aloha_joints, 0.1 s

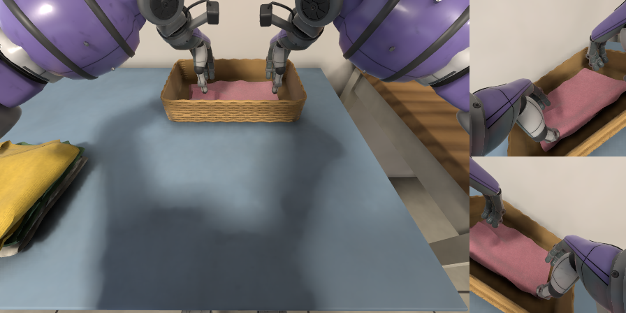R joints 120 35 -69 94 57 -82 54, 645 -99 82, 0 5 -100, 100 4 0, 50, tips 15 14 125, 21 79 125, 4 80 125, -12 80 122. L joints 121 32 -71 92 60 -79 53, 644 71 83, -1 -9 -100, -99 11 0, 50, tips 15 -14 124, 21 -80 126, 4 -79 125, -13 -80 122. Torso joints 250. Base. Head 0 52. Camera 207 0 324, 62 0 -79, 0 -100 0
[2.111, 0.564, -1.233, 1.611, 1.039, -1.386, 0.919, 0.52, 0.015, -0.014, 0.124, 0.021, -0.080, 0.126, 0.004, -0.079, 0.125, -0.013, -0.080, 0.122, 2.095, 0.604, -1.213, 1.639, 0.993, -1.436, 0.938, 0.52, 0.015, 0.014, 0.125, 0.021, 0.079, 0.125, 0.004, 0.080, 0.125, -0.012, 0.080, 0.122, 0.250, 0.000, 0.000, 0.000, -0.001, 0.907]

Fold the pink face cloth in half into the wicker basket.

[2.144, 0.557, -1.212, 1.604, 1.067, -1.423, 0.906, 0.52, 0.015, -0.014, 0.124, 0.021, -0.080, 0.125, 0.004, -0.080, 0.125, -0.013, -0.080, 0.122, 2.129, 0.596, -1.191, 1.633, 1.019, -1.474, 0.926, 0.52, 0.015, 0.014, 0.125, 0.021, 0.079, 0.125, 0.004, 0.080, 0.126, -0.012, 0.080, 0.122, 0.250, 0.000, 0.000, 0.000, -0.001, 0.907]
